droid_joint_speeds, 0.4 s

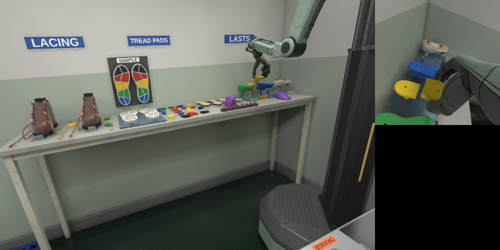R joints 51 17 90 -32 -94 94, 355 -502 995, 23 -16 -96, -81 -58 -10, 57, tips 19 16 149, 31 92 150, 8 93 150, -14 51 68. Torso joints 826. Base. Camera 292 1084 1111, 38 -87 -31, -92 -38 -7

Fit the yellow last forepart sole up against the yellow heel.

[-0.07, 0.06, -0.24, -0.19, 0.13, 0.06, 0.63, 0.006, 0.002, 0.000, 0.000, 0.000, 0.000, 0.000, 0.000, 0.000, 0.000, 0.002, -0.002, 0.000, 0.000, 0.000, 0.000]
